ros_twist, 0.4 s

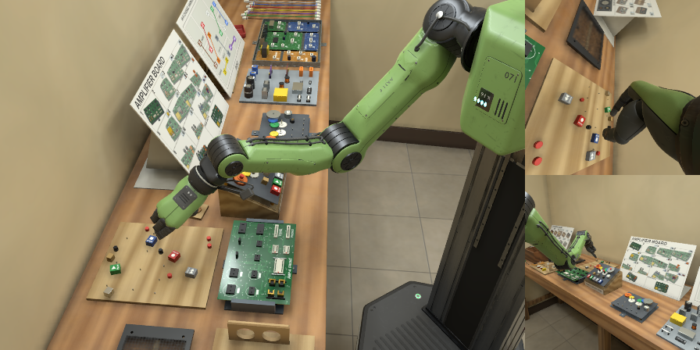R 695 -285 107, 20 -49 -84, 92 39 0, 16, tips 15 25 124, 15 69 125, 7 43 75, -10 40 66. Base. Camera 887 489 894, -37 -67 -64, -87 50 -2

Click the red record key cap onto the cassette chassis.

twist: {linear: {x: 0.006, y: 0.006, z: -0.048}, angular: {x: 0.00, y: 0.00, z: 0.04}}
gripper: {position: 0.016}
thumb: {thumb_x: 0.000, thumb_y: 0.000, thumb_z: 0.000}
index: {index_x: 0.000, index_y: 0.000, index_z: 0.000}
middle: {middle_x: 0.000, middle_y: 0.000, middle_z: 0.000}
ring: {ring_x: 0.000, ring_y: 0.000, ring_z: 0.000}
cmd_vel: {linear: {x: 0.000, y: 0.000}, angular: {z: 0.000}}
